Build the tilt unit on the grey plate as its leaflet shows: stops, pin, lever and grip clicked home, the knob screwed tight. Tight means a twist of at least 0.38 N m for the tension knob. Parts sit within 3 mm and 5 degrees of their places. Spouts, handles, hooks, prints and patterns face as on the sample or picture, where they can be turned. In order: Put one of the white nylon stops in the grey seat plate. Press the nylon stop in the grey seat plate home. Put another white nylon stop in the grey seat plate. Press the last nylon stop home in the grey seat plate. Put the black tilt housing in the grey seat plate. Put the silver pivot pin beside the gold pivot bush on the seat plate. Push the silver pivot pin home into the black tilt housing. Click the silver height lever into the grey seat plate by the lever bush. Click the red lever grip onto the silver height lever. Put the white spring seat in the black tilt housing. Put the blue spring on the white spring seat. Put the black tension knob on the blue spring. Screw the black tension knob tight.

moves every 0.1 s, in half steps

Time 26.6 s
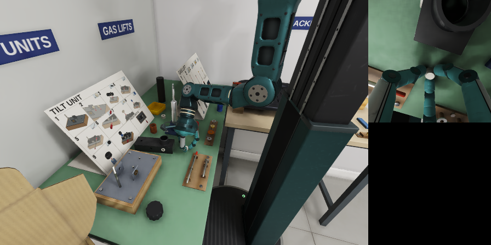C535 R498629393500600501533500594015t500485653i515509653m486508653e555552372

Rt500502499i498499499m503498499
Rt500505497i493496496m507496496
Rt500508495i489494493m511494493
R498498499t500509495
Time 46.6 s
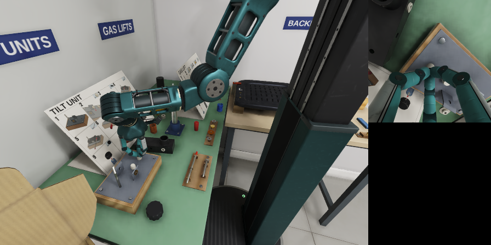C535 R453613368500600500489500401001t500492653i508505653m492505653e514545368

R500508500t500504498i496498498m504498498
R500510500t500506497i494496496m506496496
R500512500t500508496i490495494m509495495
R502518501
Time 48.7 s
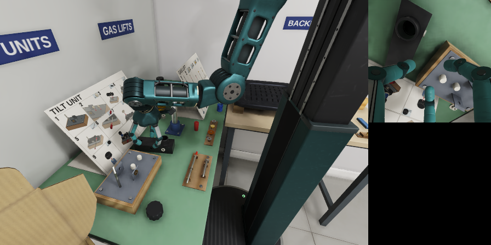C535 R462607380492600500481498402055t500464653i531518652m469518652e528550374

R534498541503508499500
R532500540503508497500
R530502539501506496500
R528506534501506496500
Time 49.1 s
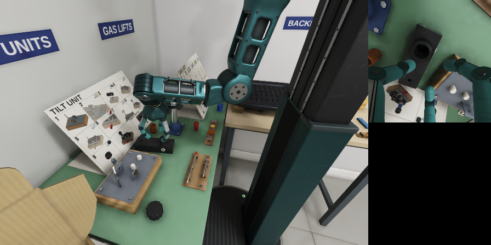C535 R469607389494600501475499403055t500464653i531518652m469518652e534551376

R524510528500506494500
R518514522500506494500
R515516516498506493500
R510518512498504495500
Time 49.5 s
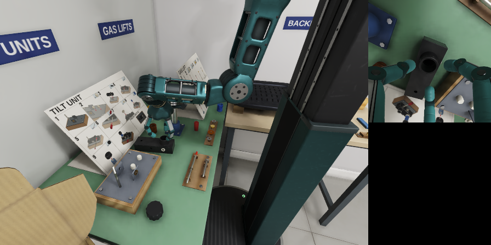C535 R473610393498600501472500404055t500464653i531518652m469518652e536552377

R506516507497502497500
R503508503499502497500
R500502500
hold
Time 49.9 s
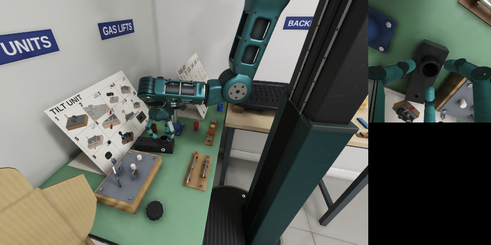C535 R474612394500600500470500405055t500464653i531518652m469518652e535551377

hold
R500512500
R500522500
R500526500
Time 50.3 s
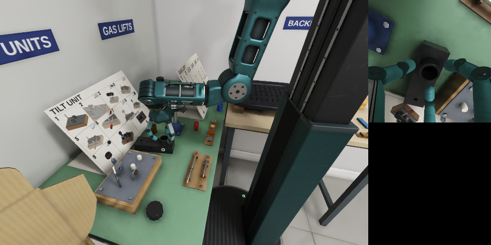C535 R474615394500600500470500405055t500464653i531518652m469518652e535551377

R500526500t500503500i498499500m502499500
R500518500t500505500i496498500m504498500
R500510500t500505500
Rt500505500i496498500m504498500
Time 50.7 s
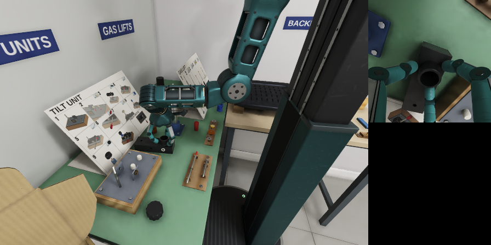C535 R474619394500600500470500405046t500469653i528516652m472516652e534551377

Rt500505500i496498500m504498500
R500500500t500505500i496498500m504498500
Rt500505500i496498500m504498500
Rt500505500i496498500m504498500
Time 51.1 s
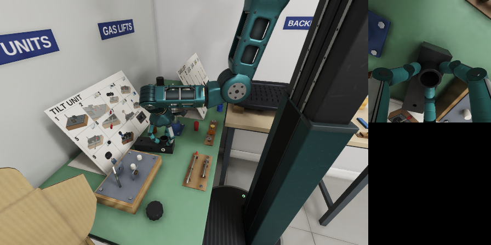C535 R474619394500600500470500405036t500475653i523513652m477513652e534551377

Rt500501500i496498500m504498500
Ri501500500m504498500
Rt500513495i486492494m514492494
Rt500525488i472484483m527484483
Rt500527486i469482480m530483480
R500498500t500527486i469482480m530483480
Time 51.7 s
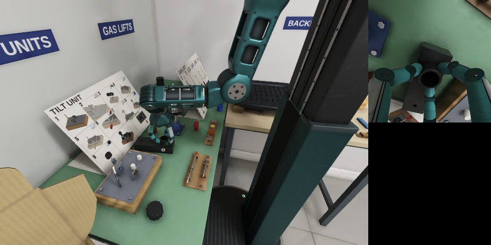C535 R474619394500600500470500405031t500477652i521512652m480512652e534551377

R500482500t500529483i466480476m533481476
R498464499502496501500t500530482i465480474m534480474
R493440495500488504500t500531481i464479472m536479472
R489426489498476510500i464479474
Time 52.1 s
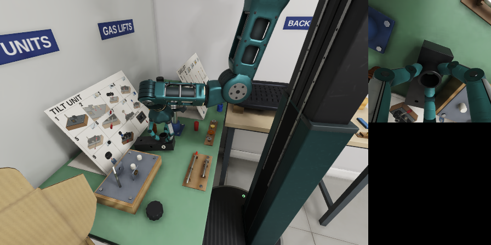C535 R474612393499600500474500403030t500478652i520512651m479512652e536552377

R482416478497462514500i465479474
R478422468497452514500
R470432461496450511500
R467442458495448509500
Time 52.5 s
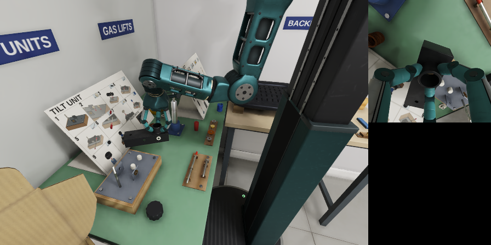C535 R469597387492600496506497400030t500478652i520512651m479512652e539552376

R464446454495448509500
R466450453495446507500
R468452454497448507500
R468452454497448507500
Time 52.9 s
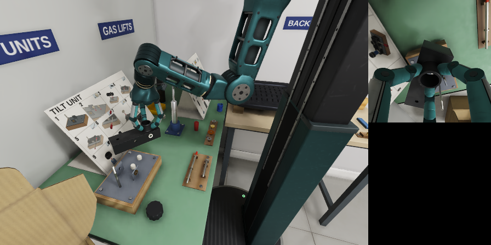C535 R461586377492599490545495411030t500478652i520512651m479512652e535552375

R468456454495448507500
R468460454499448504500
R471470457504448501500
R474480460506448500500
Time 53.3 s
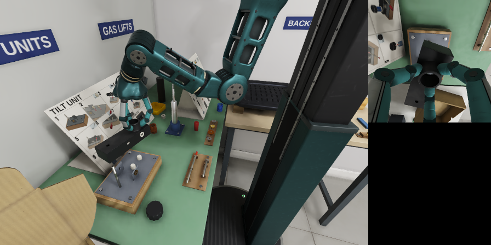C535 R454579367495599489576497435030t500478652i520512651m479512652e529550373

R482498470507456498500
R489514479507466498500t500531482i465480475m537478471
R497532490504482500500
R501540498
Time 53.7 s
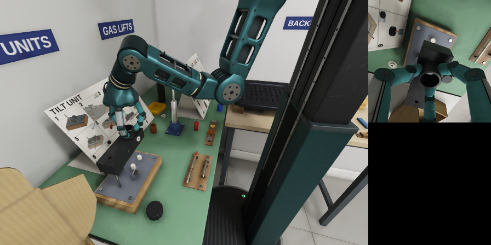C535 R451583362499600494590499456030t500478652i520512651m479512652e527550372

R502526501
hold
hold
R502494501497500501500
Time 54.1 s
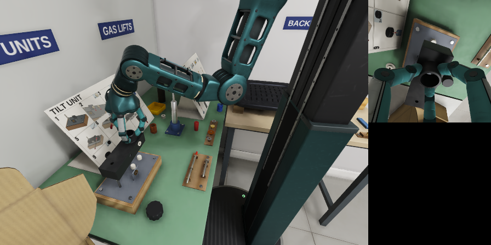C535 R451587362499600494590499456030t500478652i520512651m479512652e529550372

R502496501497500503500
R501498503492502503500
R500502504490504505500m537478470
R500508504490504505500
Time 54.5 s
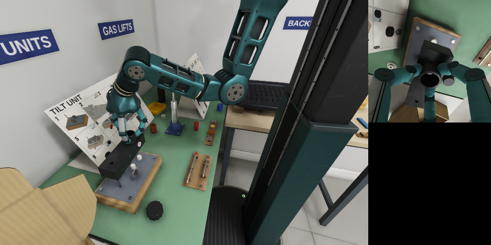C535 R451587362497600491589499455030t500478652i520512651m479512652e530551373

R501512503
R502512501
R502508501
R502506501
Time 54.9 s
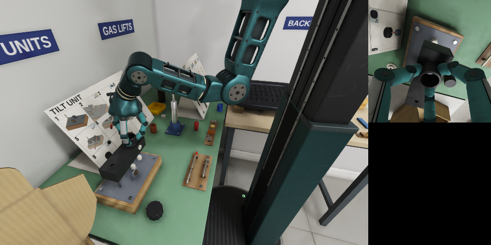C535 R451591363496599489589499454030t500478652i520512651m479512652e532551374

R500504500
R500504500
R500502500
R502500501
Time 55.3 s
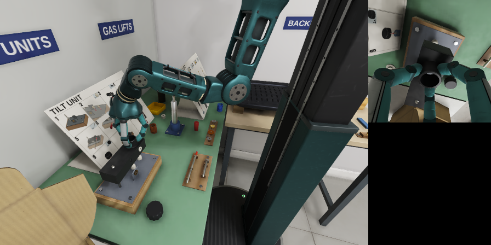C535 R451593363496599489589499454030t500478652i520512651m479512652e532551374

hold
hold
Ri466480476m537478469
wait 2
R503494499
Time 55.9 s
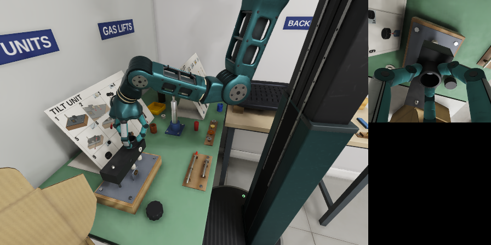C535 R451593363496599489589499454030t500478652i520512651m479512652e532551374

hold
hold
hold
R500502500
R499510502
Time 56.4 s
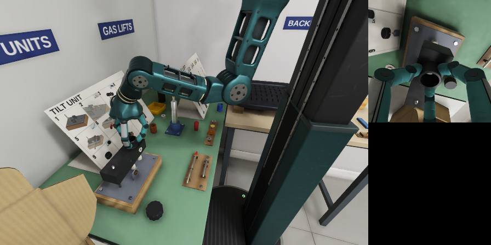C535 R451594362496599489589499454030t500478652i520512651m479512652e533551374

R499514502499500497500
R500512500498500495500m537477469
R500508500496500494500m537477468
R500506500495502496500
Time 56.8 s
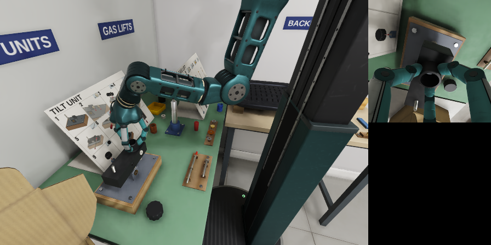C535 R451597362499599489589495454030t500478652i520512651m479512652e531551374

R502504501
R502502501499500504500
R504500501503498514500
R504498500504496523500i466480477m537477468
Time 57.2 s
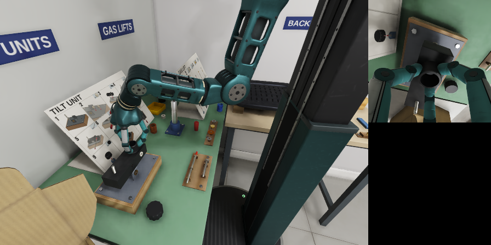C535 R451599362498599489589496454030t500478652i520512651m479512652e533551374

R505496498503496520500m537477468
R503494499501498513500m537477468
R500500500497500501500m537477468
R496504500495502492500m537477468
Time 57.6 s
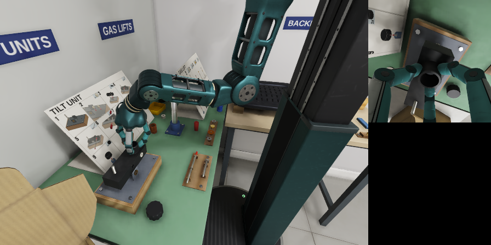C535 R452599362487599492589508456030t500478652i520512651m479512652e538552375

R496510500495500490500m537477468
R499514502495500490500m537477468
R502514501m537477468
R503514499m537477468
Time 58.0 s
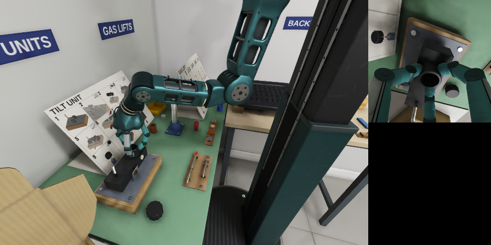C535 R451603362496599489589499455030t500478652i520512651m479512652e534551374

R503514499m537477468
R502510501m537477468
R500506500m537477468
R500504500m537477468
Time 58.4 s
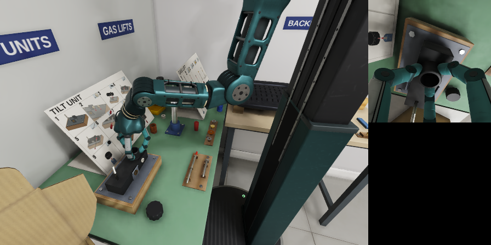C535 R451607362495599490589499455030t500478652i520512651m479512652e534551374

Rm537477468
Rm537477467
Rm537477467
Rm537477467
R502502501499500497500t500524488i473484485m530481478
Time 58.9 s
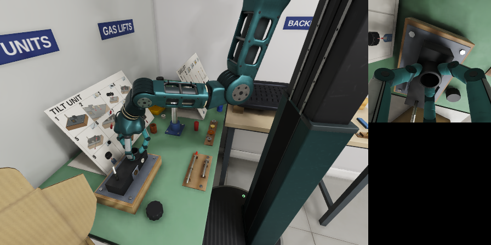C535 R451607362495599490589500455030t500478652i520512651m479512652e534551374

Rt500508497i490494497m511493495
Rt500499500i500500501m499500500
Rt500499500i501500500
Rt500499500i501501500m499501500
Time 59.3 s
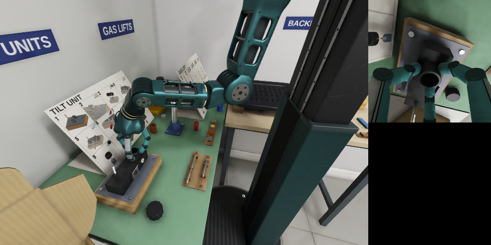C535 R451607362496599490589499455035t500475652i522513652m477513653e534551374

Rt500499499i501501499m499501499
Rt500494500i505503500m496502500
Rt500490499i508505500m493504499
Rt500492500i507504501m494503500
